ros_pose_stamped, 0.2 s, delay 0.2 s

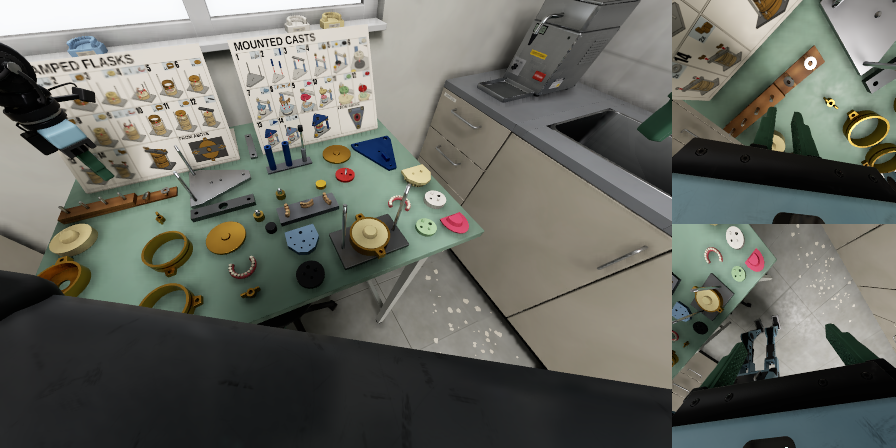R 394 -308 1233, 0 0 -100, 0 -100 0, 110. L 489 598 996, 0 0 -100, -41 -91 0, 22. Base. Head 8 54. Camera 168 10 1341, 58 8 -81, 14 -99 0
right_pose: {position: {x: 0.3945, y: -0.3084, z: 1.2335}, orientation: {x: -1.000, y: 0.000, z: -0.001, w: 0.001}}
right_gripper: {position: 0.1100}
left_pose: {position: {x: 0.4885, y: 0.5980, z: 0.9960}, orientation: {x: 0.977, y: -0.211, z: 0.000, w: 0.001}}
left_gripper: {position: 0.0224}
base: {forward: 0.0000, left: 0.0000, turn_left: 0.000}
head: {pan: 0.141, tilt: 0.941}

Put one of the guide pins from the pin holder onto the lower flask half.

right_pose: {position: {x: 0.3946, y: -0.3085, z: 1.2334}, orientation: {x: -1.000, y: 0.000, z: 0.000, w: 0.001}}
left_pose: {position: {x: 0.4890, y: 0.6210, z: 0.9554}, orientation: {x: 0.977, y: -0.211, z: -0.001, w: -0.002}}
base: {forward: -0.0001, left: 0.0000, turn_left: 0.000}
head: {pan: 0.138, tilt: 0.940}
